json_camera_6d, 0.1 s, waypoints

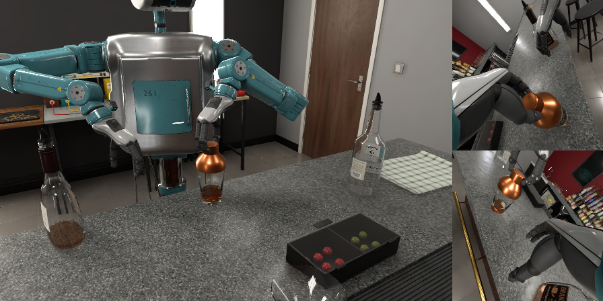R -272 46 868, 0 93 37, 86 19 -47, 85, tips 15 -3 125, 21 97 126, 4 96 126. L -47 -15 888, 0 93 37, 50 -32 80, 41, tips 14 -16 124, 20 -72 125, 3 -71 125. Base. Camera 496, 0 -93 -37
{"right": {"position": [-0.272, 0.046, 0.868], "rotation": [0.505, -0.322, 0.801, 0.863, 0.186, -0.469], "gripper": 0.085, "thumb": [0.015, -0.003, 0.125], "index": [0.021, 0.097, 0.126], "middle": [0.004, 0.096, 0.126]}, "left": {"position": [-0.047, -0.015, 0.888], "rotation": [-0.863, -0.189, 0.468, 0.504, -0.319, 0.802], "gripper": 0.041, "thumb": [0.014, -0.016, 0.124], "index": [0.020, -0.072, 0.125], "middle": [0.003, -0.071, 0.125]}, "base": [0.000, 0.000, 0.000]}

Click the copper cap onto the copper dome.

{"right": {"position": [-0.272, 0.046, 0.867], "rotation": [0.505, -0.322, 0.801, 0.863, 0.187, -0.469], "gripper": 0.085, "thumb": [0.015, -0.003, 0.125], "index": [0.021, 0.097, 0.126], "middle": [0.004, 0.096, 0.126]}, "left": {"position": [-0.047, -0.029, 0.883], "rotation": [-0.863, -0.188, 0.469, 0.505, -0.324, 0.800], "gripper": 0.061, "thumb": [0.015, -0.004, 0.123], "index": [0.020, -0.086, 0.125], "middle": [0.004, -0.085, 0.125]}, "base": [0.000, 0.001, 0.000]}
